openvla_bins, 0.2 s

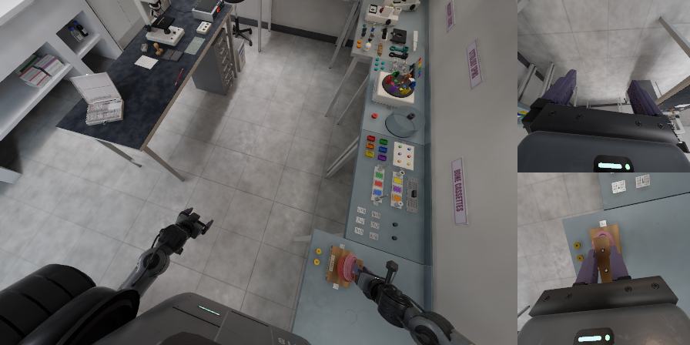R 394 377 700, 11 4 99, 95 29 -11, 25. L -254 194 784, 9 -8 99, -86 -50 4, 94. Base. Camera 985, 0 -36 -93

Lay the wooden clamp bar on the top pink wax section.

127 129 132 128 128 128 0 128 128 128 128 128 128 255 128 128 128
